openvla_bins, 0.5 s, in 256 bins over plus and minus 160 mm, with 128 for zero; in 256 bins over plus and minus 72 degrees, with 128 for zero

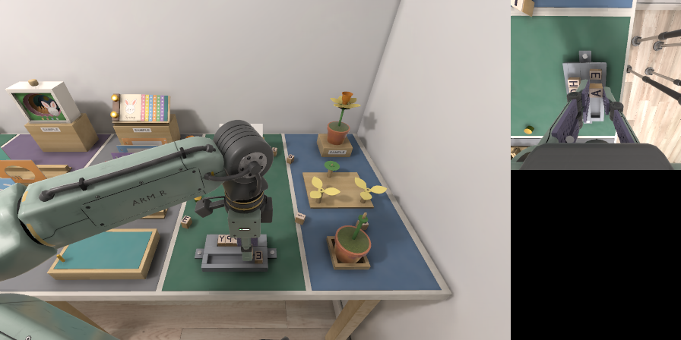R -17 159 495, 1 76 65, 0 65 -76, 21. Base. Camera 513, 0 -75 -66

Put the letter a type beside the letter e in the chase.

128 137 136 128 129 129 36 128 128 128
